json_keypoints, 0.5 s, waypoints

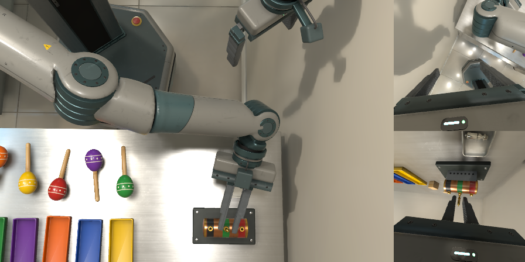R 818 0 112, 58 -65 -50, 75 67 0, 21. L 544 259 280, 0 0 -100, 0 -100 0, 128. Camera 717 -18 963, -14 10 -99, 57 82 0
{"right": {"points": [749.1, 77.0, 172.0, 803.1, -13.9, 111.8, 833.4, 13.0, 111.8]}, "left": {"points": [544.3, 259.8, 400.0, 544.2, 185.5, 280.2, 544.2, 333.5, 279.8]}}

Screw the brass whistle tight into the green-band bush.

{"right": {"points": [758.5, 71.1, 188.9, 801.6, -14.3, 112.8, 837.8, 13.8, 115.6]}, "left": {"points": [544.0, 259.7, 399.9, 544.0, 185.5, 280.0, 544.1, 333.5, 279.8]}}
